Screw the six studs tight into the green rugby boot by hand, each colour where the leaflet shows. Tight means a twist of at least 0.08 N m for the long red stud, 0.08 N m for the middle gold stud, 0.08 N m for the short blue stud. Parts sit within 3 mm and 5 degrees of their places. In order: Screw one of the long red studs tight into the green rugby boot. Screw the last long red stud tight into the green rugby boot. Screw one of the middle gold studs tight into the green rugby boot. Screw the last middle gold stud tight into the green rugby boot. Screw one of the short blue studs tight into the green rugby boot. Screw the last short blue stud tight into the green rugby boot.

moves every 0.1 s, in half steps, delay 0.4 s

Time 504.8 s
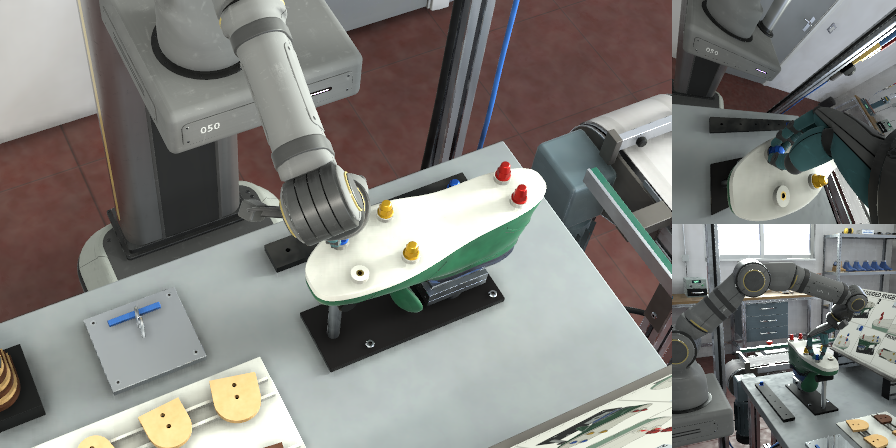C554 R512757433500600500538500593008t513528604i520546605m505550606e478694479

R502500498500620500500
R502500498500624500500
R500500498500622500500
R500500498498622500500
R500500498498622500500t500513495i498495498m500492496
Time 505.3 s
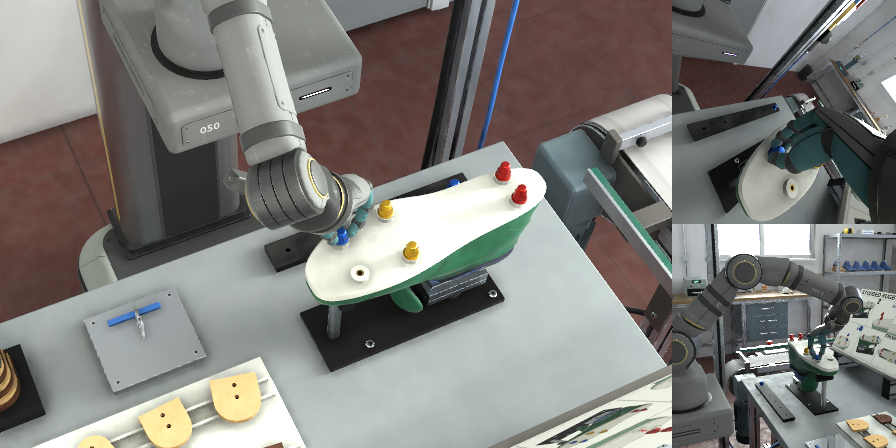C554 R512757433500600500580500560007t513528604i520545605m505550606e473686486

R500500498500622500500
R500500498500620500500
R498500498500606500500
R498500498500586500500
R498500498500568500500
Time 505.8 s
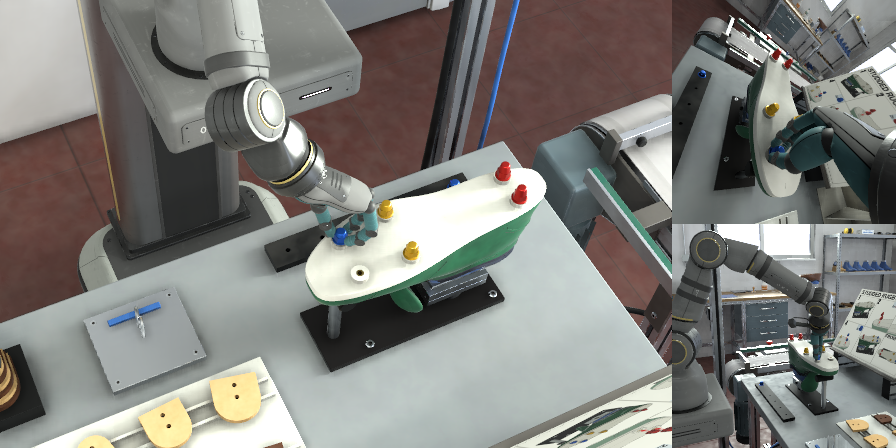C554 R513757433500600500594500466007t512528604i520545605m505550605e470675507

R498500498500560500500
R500500498500558502500
R500500500500558502500
R500500498500558502500
R498500498500558502500
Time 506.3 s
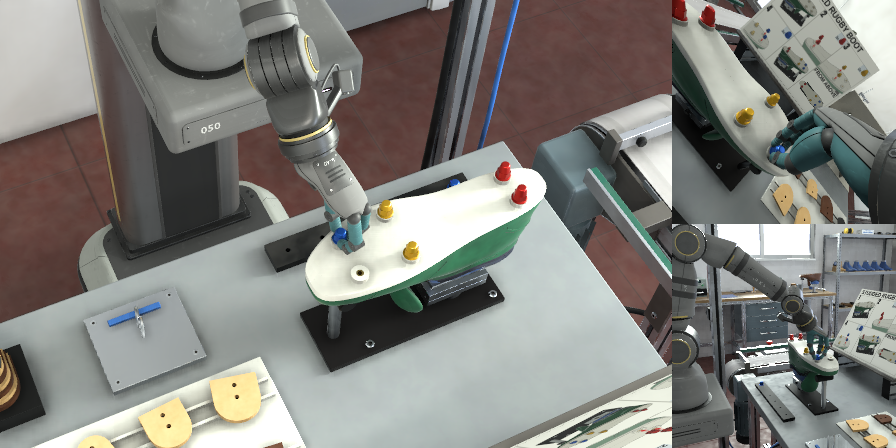C554 R513757433500600500551500414007t512529604i520546605m505551606e470673517

R498500498500570502500t502511497i499495498
R498500498500592502500t502509498i499496499m500491497
R498500496500610502500
R498500496500620502500t501508498
R498500496500622502500
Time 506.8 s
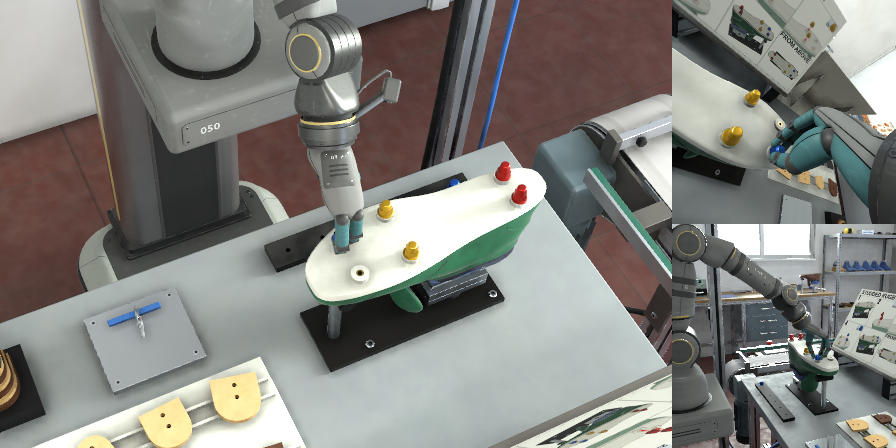C554 R513757433501600501505500400007t512529604i520546605m505551606e472673517

R498500498500624502500
R498500498500622502500t501511496i499495498m499491495
R498500498500622502500
R498500500502602502500t501513496i499494498m499490495
R498500500502562502500
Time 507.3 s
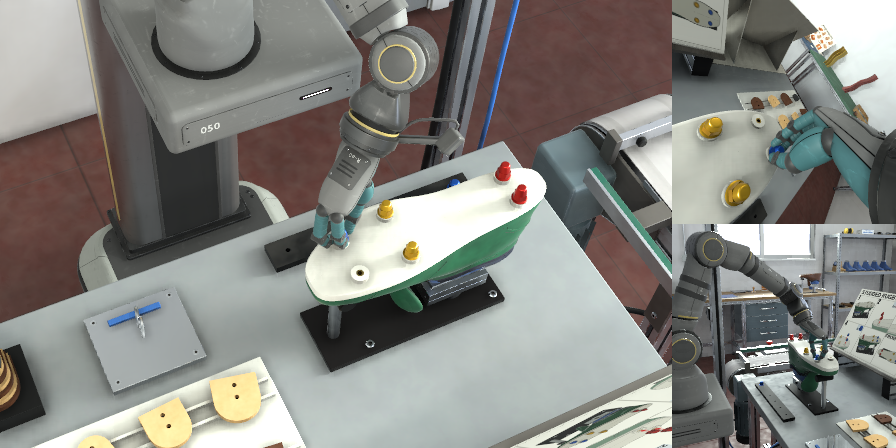C554 R513757433501600500423501436007t512528604i520546606m506550606e483678505

hold
hold
hold
R500500502t501508498i499497499m500494498
R500500504500494500500t500501500i500499500m500499500
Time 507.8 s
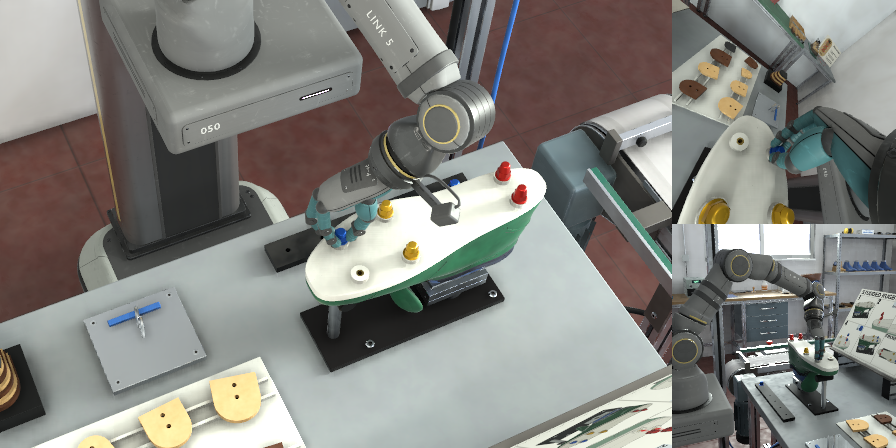C554 R512757432500600500400500497006t512528604i520545605m505550606e491686493

R500500504500482500500t500499500i500501500m500501500
R500500504500464498500t500499500i500501500m500502500
R500500502500430498500t500498500i500502500m500503500
R498500502500398500500t499497500i499502500m500503500
R498500500500376500500t500493499i500510499m500506499
R500500500500368500500t500495500i499510499m500504500
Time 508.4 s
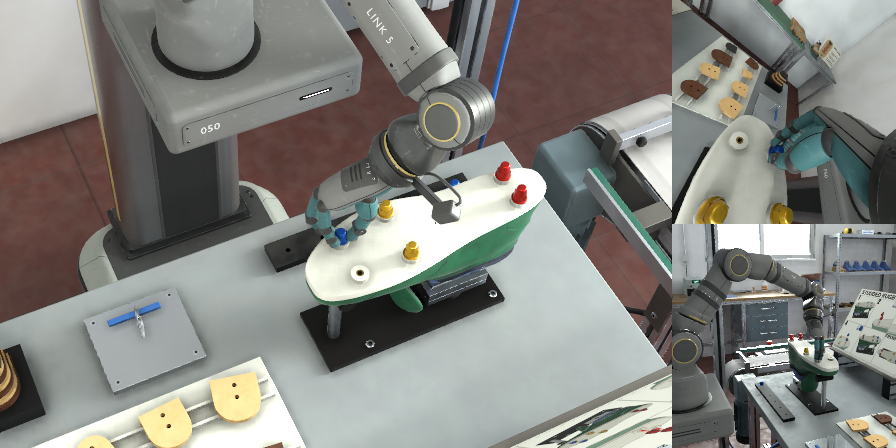C554 R512757433500600500401500488010t513527605i521547606m505551606e490685495

R500498500500368500500t500498500i499509499m500502500
R500498500500370500500i500502500
R498498500500386500500i500499500
R498500500500404500500i500498500
R500500500498416500500
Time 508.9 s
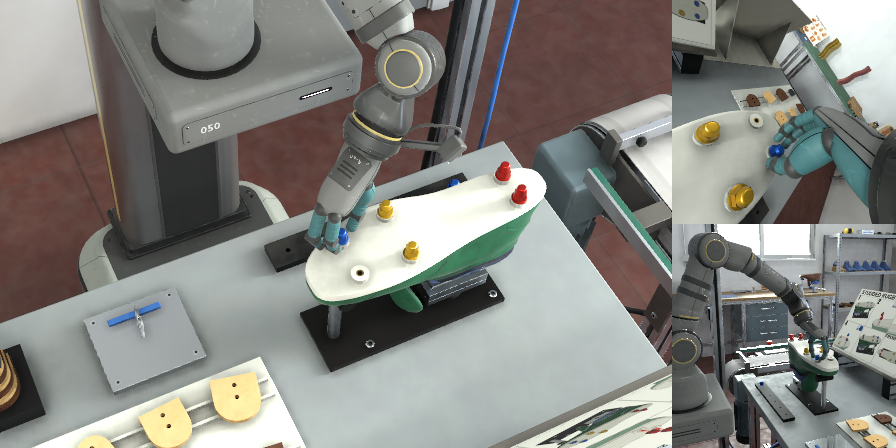C554 R512758433500600501448501414024t512521605i520558605m505557606e478675510

R500498500498424500500
R498496498498432498500
R496498498500438500500
R498500496500440500500
R500500498500436500500
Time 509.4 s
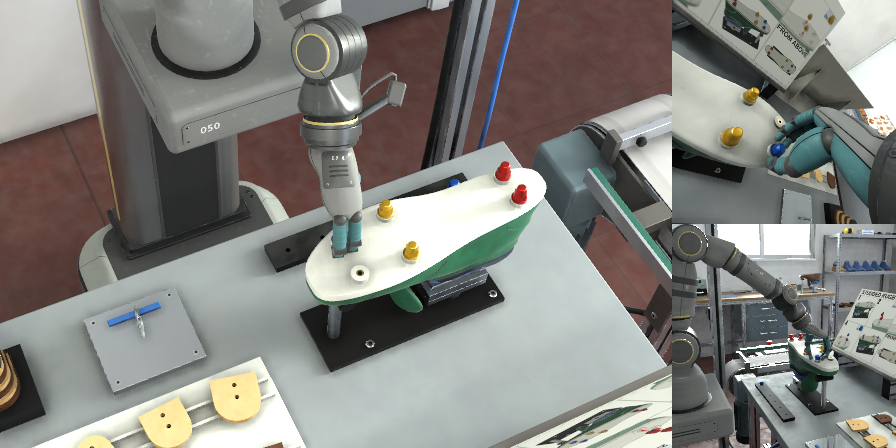C554 R513758433499600501523501403022t512522605i520557605m505557606e471673518

R502500498500424498500
R502498498500412498500
R502498498500398498500
R500498498500384498500
R500500498500374498500
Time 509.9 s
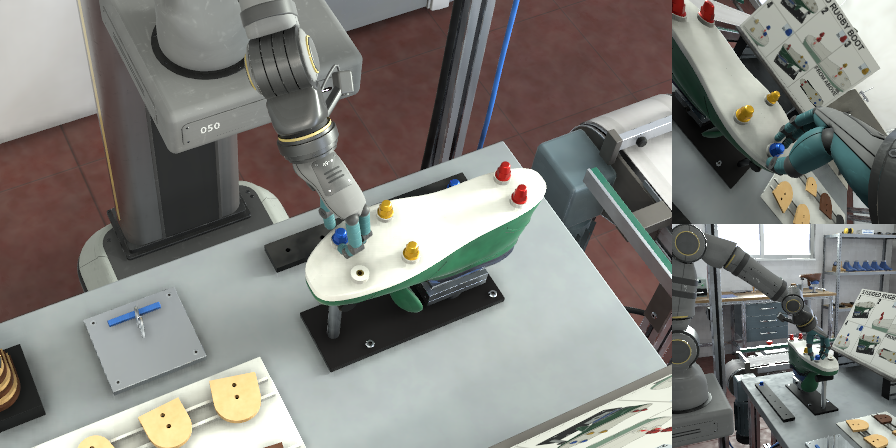C554 R512758433499600501567501426022t512522605i520557605m505557606e470673515

R498500500500370498500
R498502500502370500500
R498502500502370500500
R498502500502370500500
R498500500500372500500
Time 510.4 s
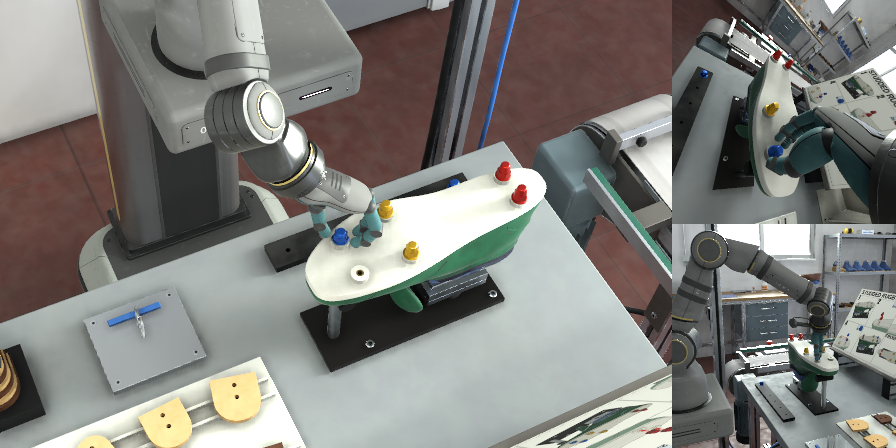C554 R513757433500600499600500508022t512522605i520557605m505557606e472678498

R498500500500400502500
R498500498500444502500
R500500500
hold
hold
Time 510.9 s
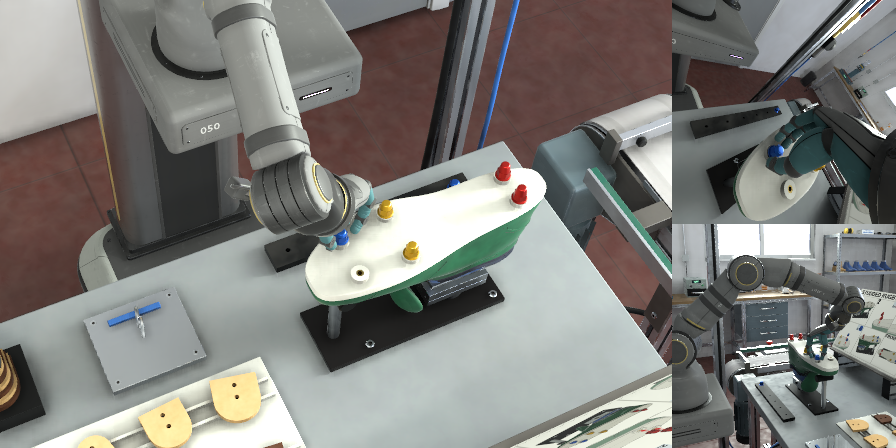C554 R512757433501600500548500588022t512522605i520557605m505557606e477692480

Rt501501500m500499500
Rt501505500i500496500m500494500
hold
Rt500505500i500496500m500494500
Rt500505500i500496500m500494499
Rt499500500i500496500m500494500
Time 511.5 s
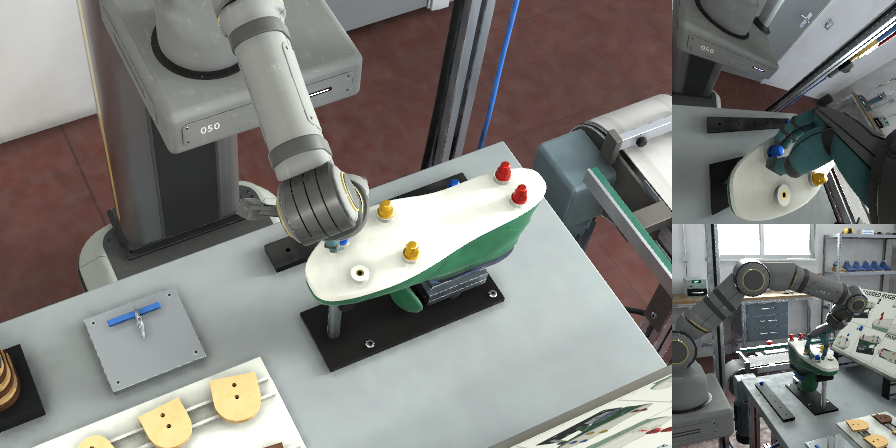C554 R512757433500600500541500591022t512522605i520557605m505556606e478693479

Ri500495500m500499499
Rt500500499i500495500
Ri500495500
hold
Rt500506499i499498499m500497499
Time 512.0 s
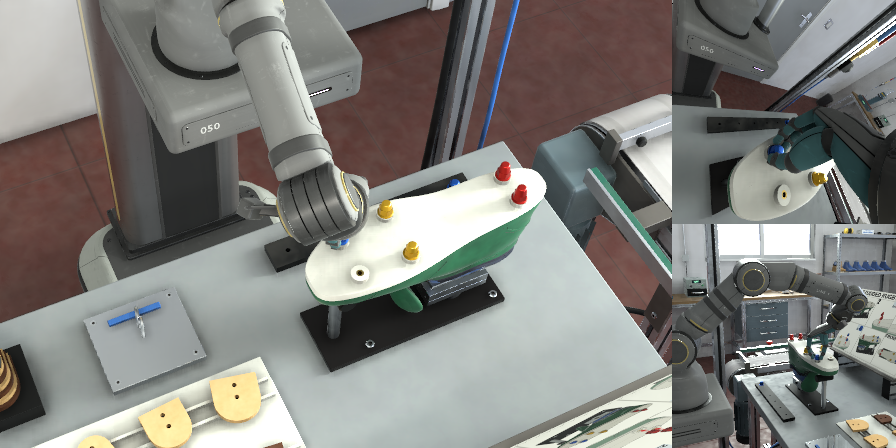C554 R512757433500600500541500591011t513526605i520550605m505549606e478693479

Rt501511497i499497498m500495498
Rt500509498
R498500498500526500500t500509498
R500500500500568500500i499496499m500494498
R500500500500604500500
R500500500500618500500t501510497i499495498m500493497
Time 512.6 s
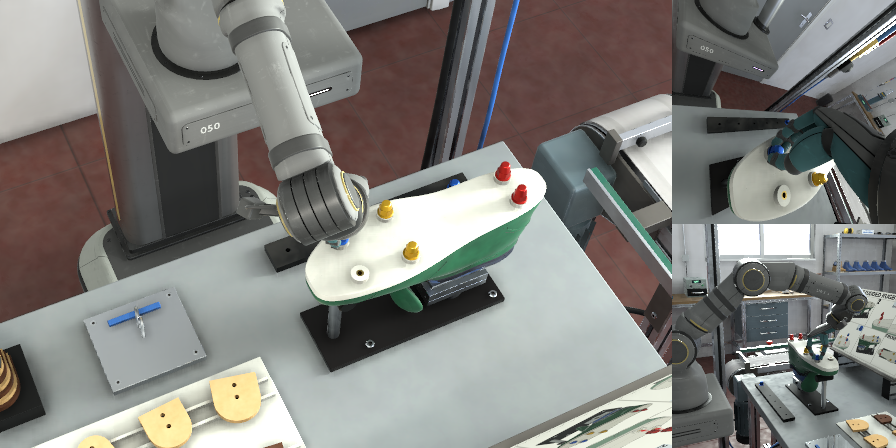C554 R512757433500600500541500591008t513527604i520547605m505550605e478693479

R500500500500622500500t501512496
R500500500500622500500t502513496i499495498m499492497
R498500500500622500500m499492496
R500500500500620500500
R500500500500620500500
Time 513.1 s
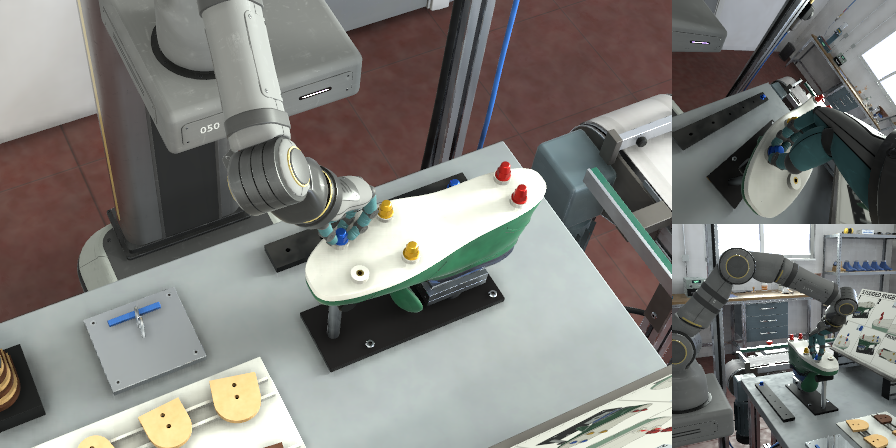C554 R512758433500600500591500540008t512527605i520546605m506550605e472683490

R500500500500620500500
R498500500500608500500
R500500500500586500500
R500500500500568500500
R500500500500560500500
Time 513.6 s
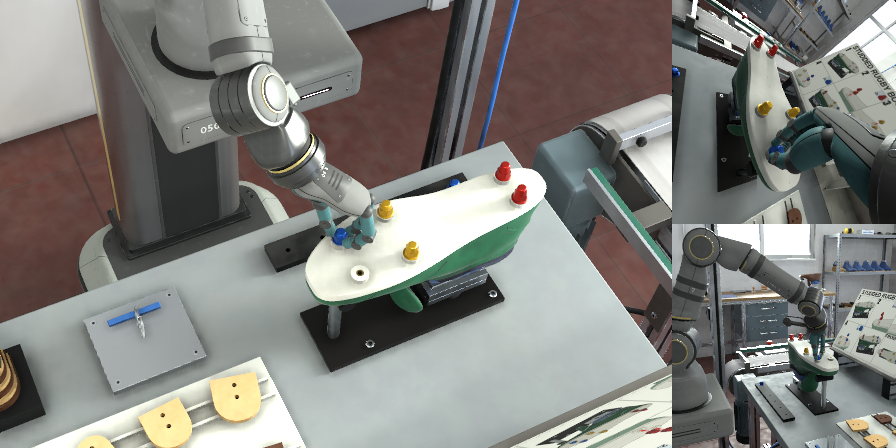C554 R513758433500600500585501447007t512528604i520546605m505550605e470674511

R500500502500558502500
R502500500500558502500
R502500500500558502500
R500500500500560500500
R500500500500572502500
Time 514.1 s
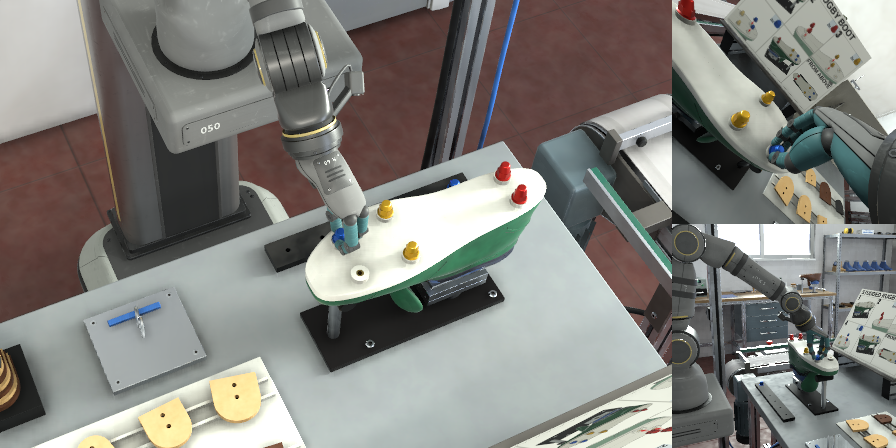C554 R512758433500600501540500409007t513529604i520547605m505550606e470672518

R500500498500592502500
R500500498500610502500
R500500498498620502500
R500500498500622502500
R498500498500622502500
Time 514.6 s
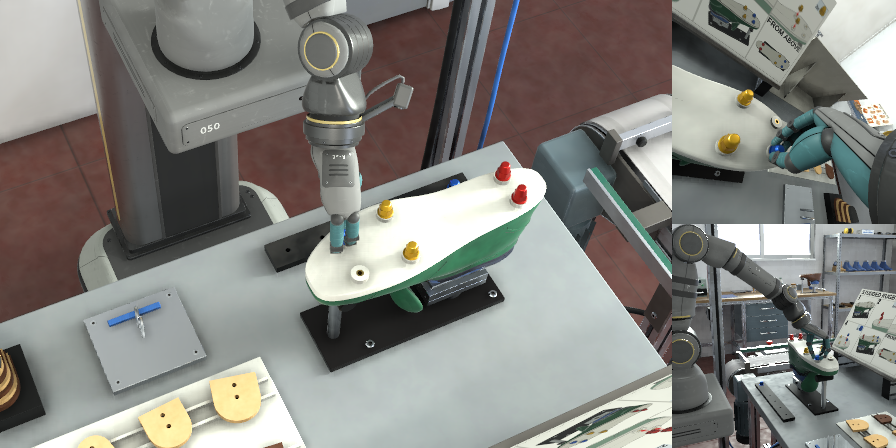C554 R513758433501600501487501401007t513529604i520547605m505551606e473673516

R498500498500622502500
R498500498502622502500
R498500498502598502500
R500500498502556502500
R500500500
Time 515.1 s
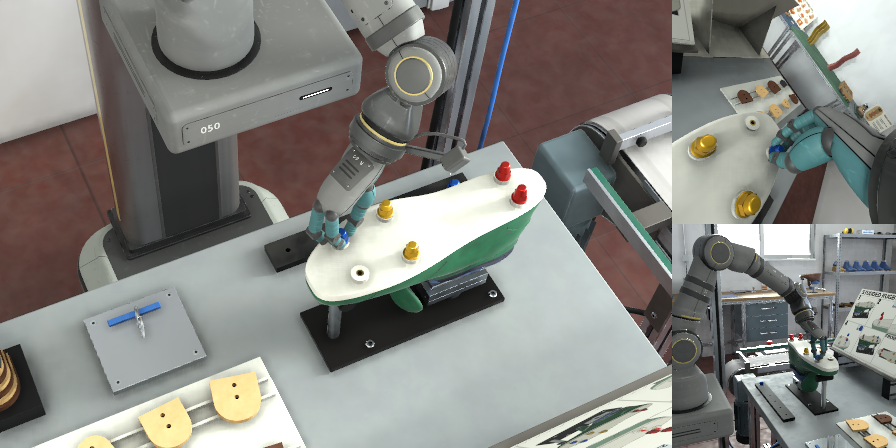C554 R512758433501600500411501454007t513529604i520547605m505550606e486680501

hold
hold
Rt501506498i499497499m500496498
R500500502500496500500t499500500i500499500m500499500
R500500502500484500500t500499500i500501500m500501500
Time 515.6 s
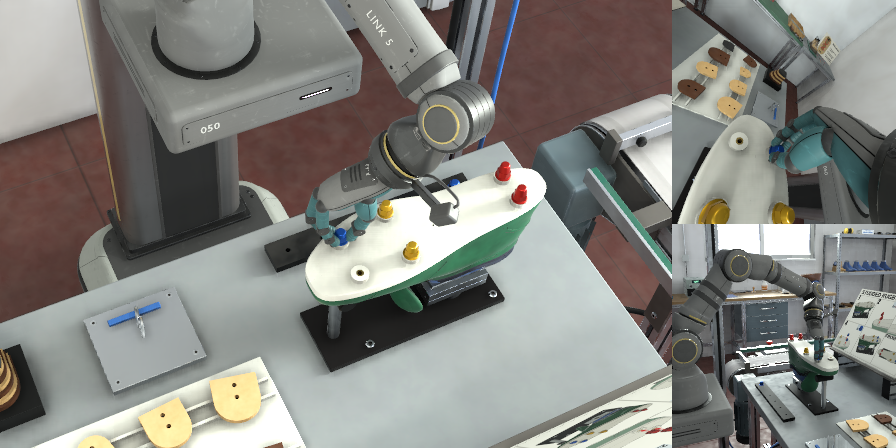C554 R512758433500600500400500496007t513529604i520547605m505550606e491686494

R500500502500466500500t500499500i500502500m500502500
R500500502500434500500t500498500i500502500m500503500
R498500502500404500500t500497500i500503500m500503500
R498498500500386500500t500494500i500508500m500505500
R498498500500382500500t500496500i500509500
R500498500500380500500t500498500i499506500
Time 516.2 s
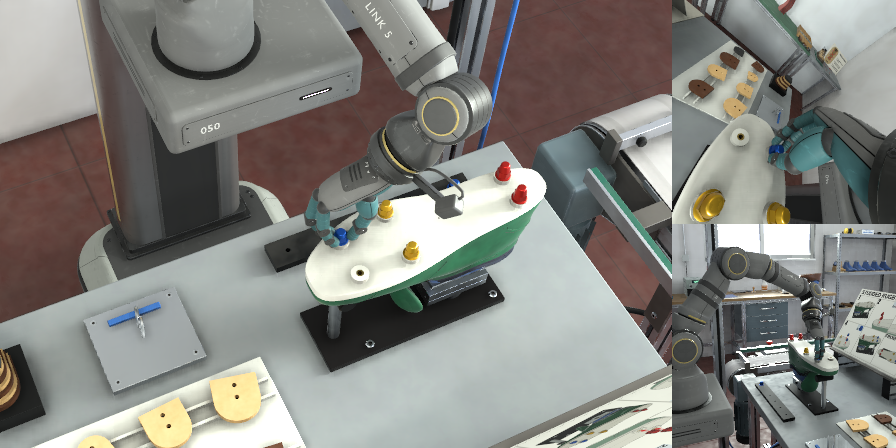C554 R512758433500600500403500476011t513526605i520549605m505552606e489683497

R500500500500382500500i500501500
R500500500500386500500i500499500
R498500500502392498500
R498498498502406498500
R498496496500424498500
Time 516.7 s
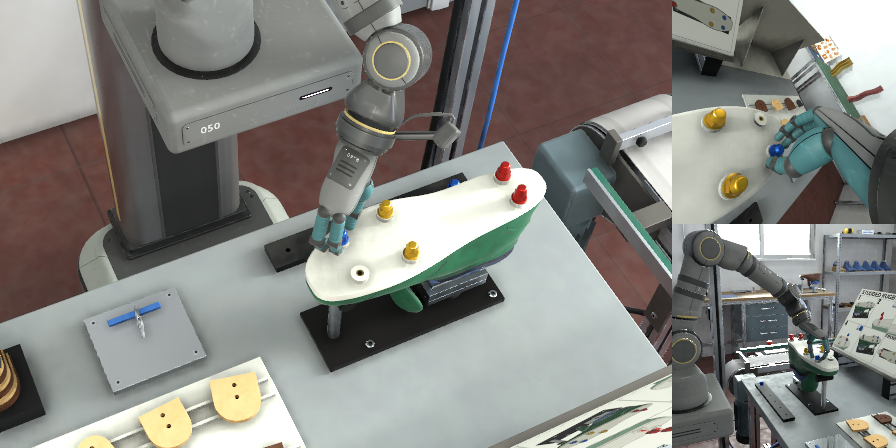C554 R513758433500600500461500408023t512522605i520558605m505557606e477674512

R498498496498436498500
R498500496500442498500
R498500496500440500500
R500498496500436500500
R500498498500434500500
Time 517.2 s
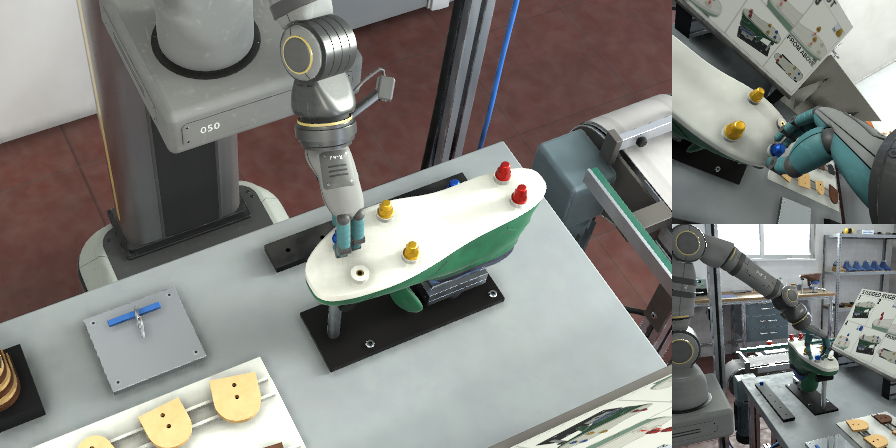C554 R513758434500600501531501405022t512522605i520557605m505557606e471672518

R500498498500430498500
R500498498500414498500
R502498498500394498500
R500500498500382498500
R498500498500380498500
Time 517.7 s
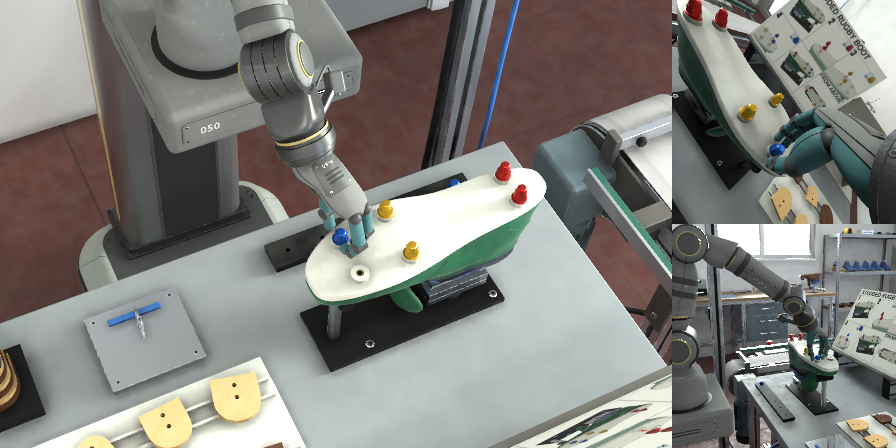C554 R512758433499600501573501432022t512522605i520557605m505557606e470673514

R498502500500380500500
R498500500500378500500
R498502500502378500500
R498500498502380500500
R498502498502382500500
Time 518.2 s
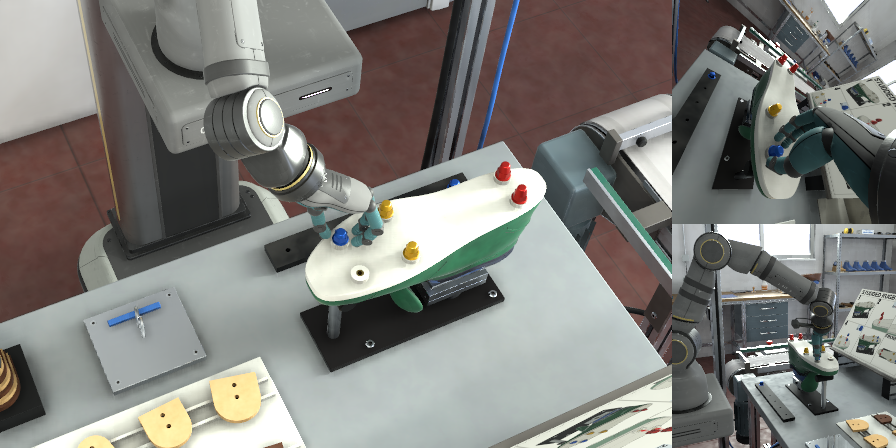C554 R512757433500600500599500514022t512522605i520557605m505557606e472679497

R498500500500388500500
R500500500500424500500
R500500500500464502500
R500500500
hold
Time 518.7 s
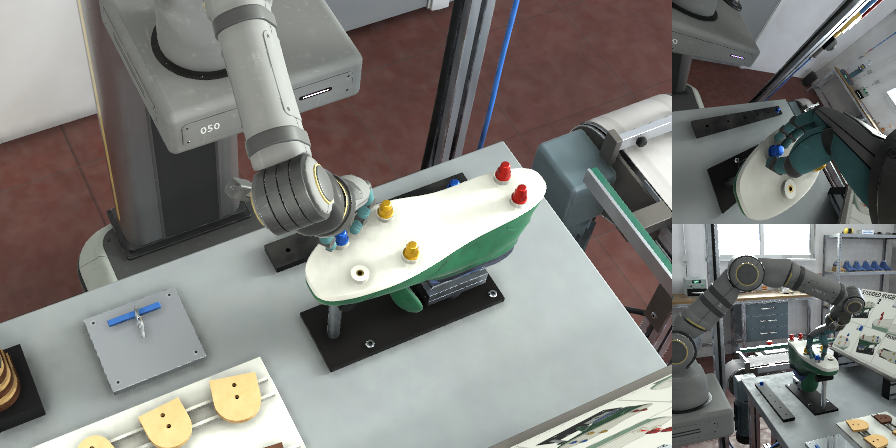C554 R512758433501600500546500589022t512522605i520557605m505557606e477692480

R500500500500500500500
hold
hold
hold
hold
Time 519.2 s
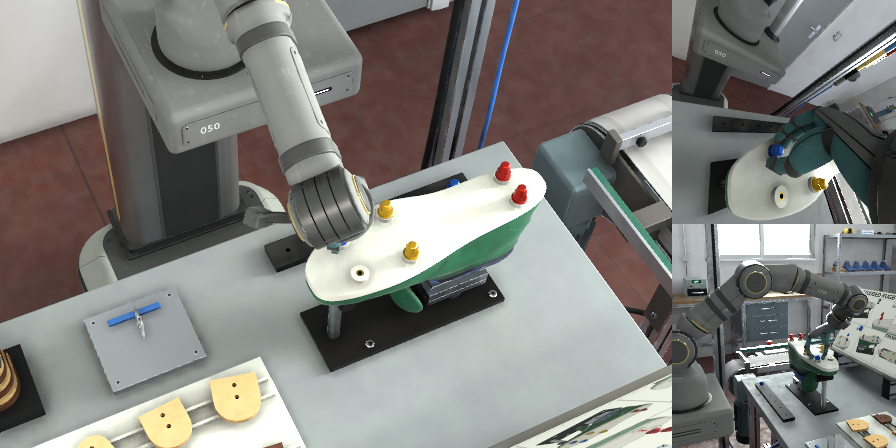C554 R512758433500600500531500595022t512522605i520557605m505557606e479695478

Rt500505500i500495500m500494500
hold
Rt500505500i500495500m500494500
Rt500505500i500495500m500494500
Rt500500499i500495500m500494500
Rt500499500i500494500m500499499
hold
Rt501510498i499497499m500495498
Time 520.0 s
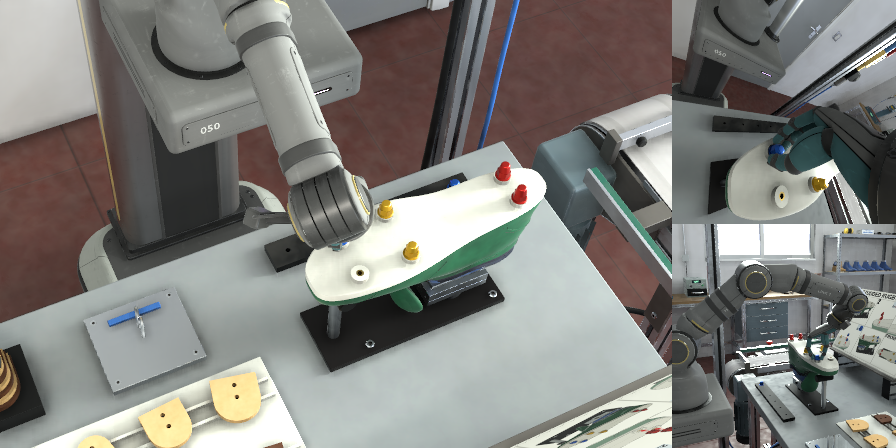C554 R512758433500600500531500595012t513526605i520551605m505551606e479695478

Rt501516495i498495497m500491497
Rt502518494i498493496m500490496
R498500500500524500500t501516495
R498500500500568500500t500514496i498494498
R498500500500606500500t500515495
R498500500500626500500t501518494i498494498m499490495
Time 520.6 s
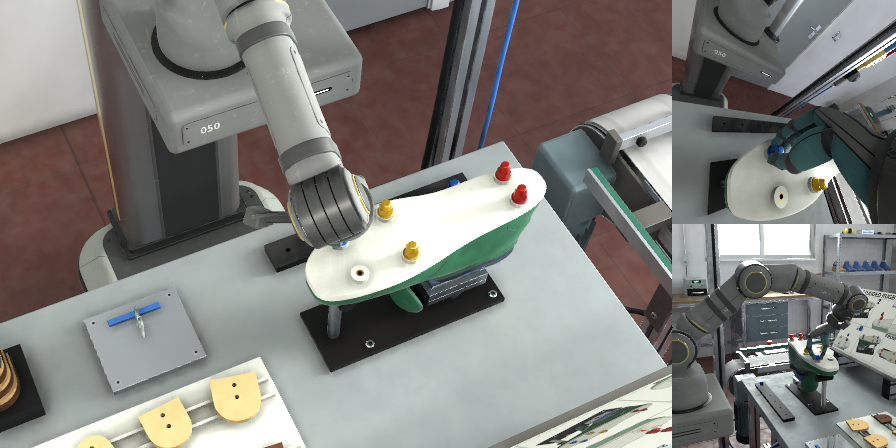C554 R512758433500600500531500595008t513528604i520547605m505549606e479695478

R500500500500630500500t502520492i499493497m499488494
R500500500500630500500
R500500500500630500500
R498500500500630500500
R498500500502628500500
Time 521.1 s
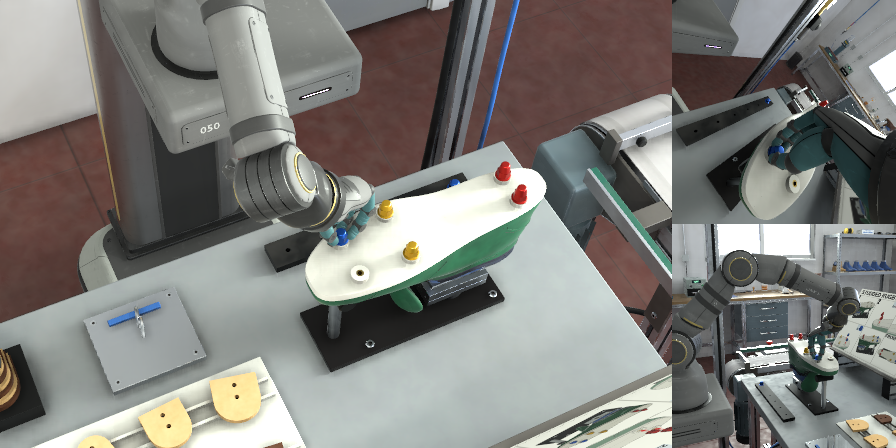C554 R512758433500600500588500548007t512528605i520546605m506549606e472684489

R498500500502622500500
R498500500502612500500
R498500500500592500500
R498500500500572500500t505519493i498495498m498486493
R500500500500562500500t504517493
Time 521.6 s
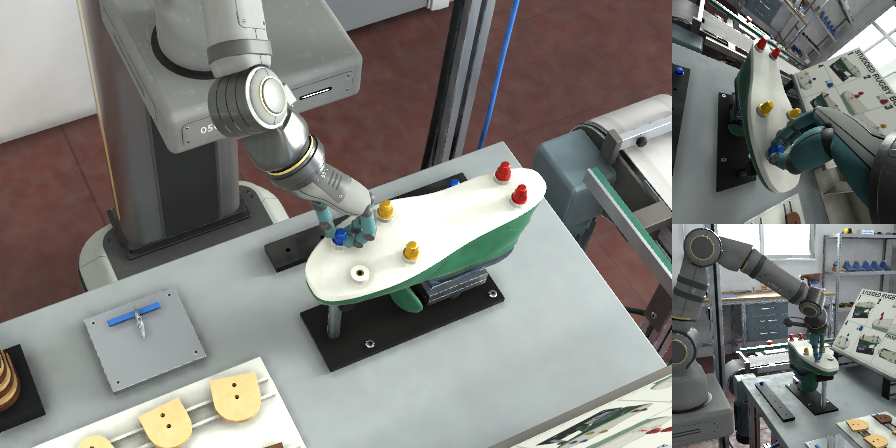C554 R512758433500600500587500450007t511528604i520546604m507550606e470674510

R500500502500558500500t504515495i498496499m498487494
R500500502500560500500
R500500500500562500500
R500500500500564500500t502511497i499496499m498488495
R500500500500568500500t502512496i499496498m499488494
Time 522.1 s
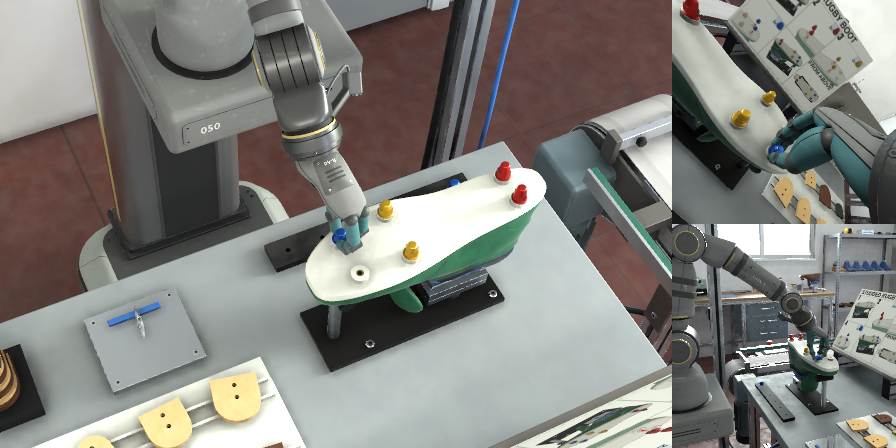C554 R512758433500600500543500410007t512529604i520547605m506550606e470673518

R500500498500584500500t502514495i499494498m499487494
R500500498500606502500t502515495
R500500498500622502500t502517494i499493498m499486493
R500500498500628500500
R500500498500606500500t502519493m499485492
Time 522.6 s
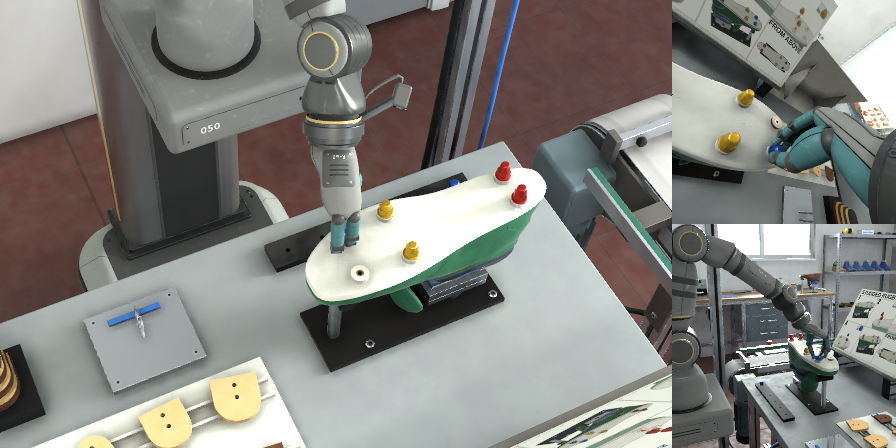C554 R512758433500600500490501400007t513529604i520547605m506550606e473673516

R500500498500578500500
R500500498500556500500t504520492m497484492
R502500498500548500500i498495498m495483491
R500500498500544500500t503521491i497492496m495487494
R500500498500544500500
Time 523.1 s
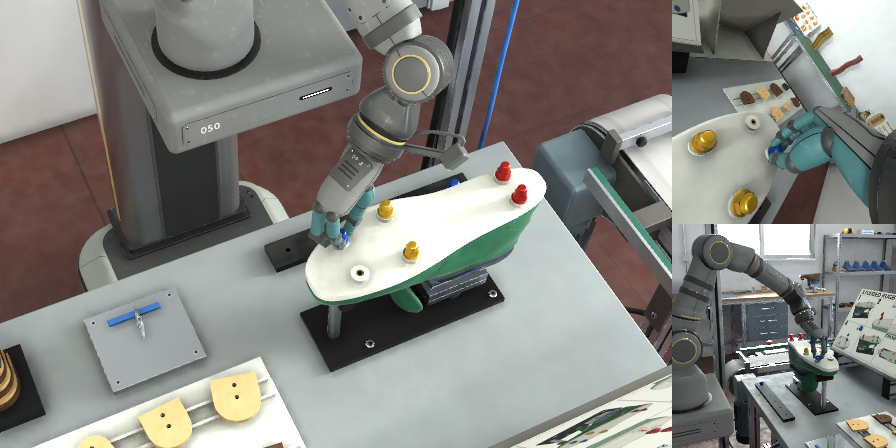C554 R512758433500600500418500442007t512528605i521545605m509550606e484679503

R500500498500544500500t504519493i498493497m497487495
R498500500500546500500t505520493
R498500502500546500500t506521492m500487494
R498502500500546498500
R498502500500544498500
